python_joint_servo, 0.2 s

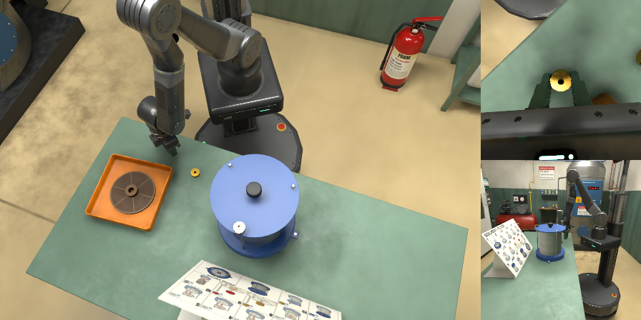R joints 47 45 118 1 17 19, 236 -283 22, 0 0 -100, 92 39 0, 27. Torso joints 466. Base. Camera 917 -111 1170, -45 4 -89, 20 98 -6
arm.servo_j([0.819, 0.788, 2.061, 0.014, 0.291, 0.334])
arm.gripper.move(0.027)
torso.move(0.466)
base.move(0.000, 0.000, 0.000)

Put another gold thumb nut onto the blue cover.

arm.servo_j([0.785, 0.691, 2.068, 0.010, 0.384, 0.215])
arm.gripper.move(0.014)
